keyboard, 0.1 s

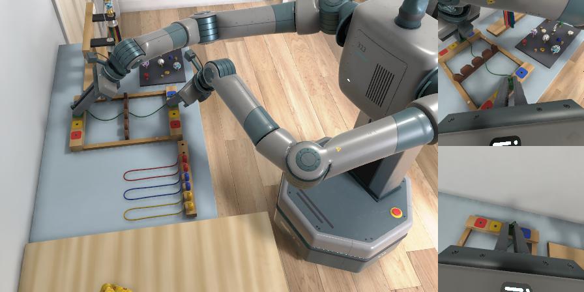R -437 914 895, -71 68 -19, -25 1 97, 13. L -142 917 939, -57 74 35, 52 0 85, 12. Base. Camera 1723, 0 77 63, 100 -1 0

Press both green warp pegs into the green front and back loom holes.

R> z10 L> r1 z15
